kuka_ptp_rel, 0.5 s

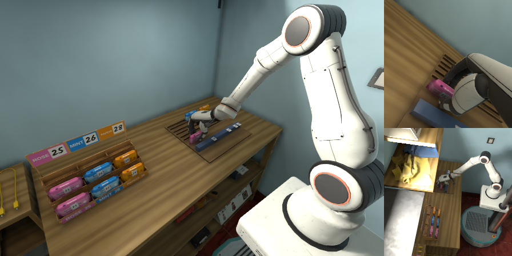R joints 10 32 117 -42 -20 38, 677 -31 871, 12 2 -99, 98 15 12, 32, tips 21 38 177, 34 92 178, 9 91 178, -14 57 93, -31 56 83. Torso joints 578. Base. Camera 56 459 1493, 65 -48 -59, -57 -82 4

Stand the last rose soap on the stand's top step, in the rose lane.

PTP_REL {A1 1.75, A2 2.09, A3 9.06, A4 29.32, A5 -28.06, A6 -14.81}
GRIP(29.5)
SET_thumb({thumb_x 0.2, thumb_y 1.0, thumb_z 0.0})
SET_ring({ring_x 0.1, ring_y -0.1, ring_z 1.0})
SET_little({little_x 0.8, little_y -1.0, little_z 1.0})
